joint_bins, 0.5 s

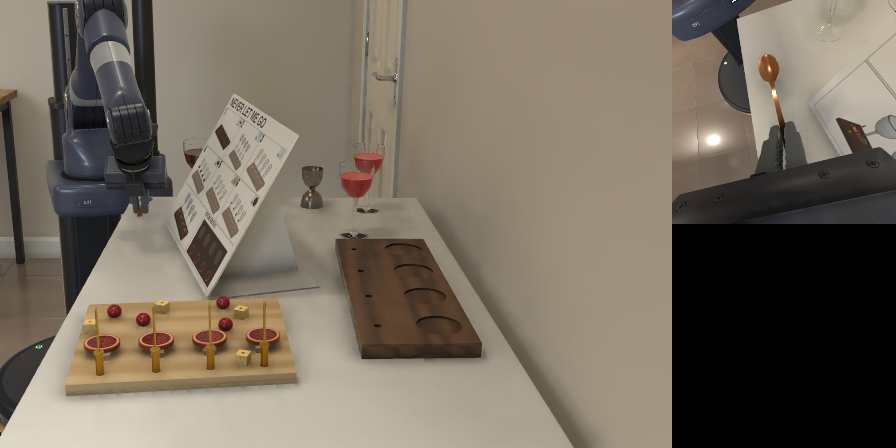R joints -1 55 59 8 96 14, 522 39 870, -51 14 -85, 26 97 0, 7. Torso joints 442. Base. Camera 2107 -201 1348, -88 37 -31, 38 93 3

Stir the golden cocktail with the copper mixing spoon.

131 142 124 132 125 130 1 128 128 128 128
